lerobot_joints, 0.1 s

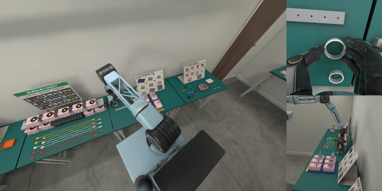R joints -9 77 -6 75 14 34 -82, 786 81 847, -9 3 -100, 21 98 1, 56, tips 0 -38 175, 30 33 177, 0 41 178, -30 33 177. Torso joints 792. Camera 1 161 1935, 49 -34 -80, -57 -82 0
{"j1.pos": -9.1, "j2.pos": 76.7, "j3.pos": -5.7, "j4.pos": 74.8, "j5.pos": 14.1, "j6.pos": 34.3, "j7.pos": -82.2, "grip.pos": 37, "thumb_x.pos": 0.0, "thumb_y.pos": -38.5, "thumb_z.pos": 175.5, "index_x.pos": 30.3, "index_y.pos": 32.9, "index_z.pos": 177.3, "middle_x.pos": 0.0, "middle_y.pos": 41.0, "middle_z.pos": 178.2, "ring_x.pos": -30.3, "ring_y.pos": 33.0, "ring_z.pos": 177.4, "t1.pos": 792.3}

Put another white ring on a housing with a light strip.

{"j1.pos": -5.8, "j2.pos": 71.9, "j3.pos": -4.7, "j4.pos": 84.4, "j5.pos": 13.3, "j6.pos": 29.0, "j7.pos": -85.4, "grip.pos": 27, "thumb_x.pos": 0.0, "thumb_y.pos": -31.4, "thumb_z.pos": 174.3, "index_x.pos": 30.3, "index_y.pos": 32.1, "index_z.pos": 177.3, "middle_x.pos": 0.0, "middle_y.pos": 30.8, "middle_z.pos": 176.4, "ring_x.pos": -30.3, "ring_y.pos": 33.1, "ring_z.pos": 177.5, "t1.pos": 792.2}
